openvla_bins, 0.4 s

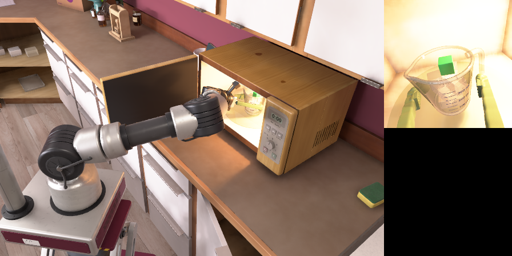R 260 -116 1417, 73 1 68, 59 49 -64, 96. Camera 885, 0 -79 -61

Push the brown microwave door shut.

112 132 116 127 127 129 255
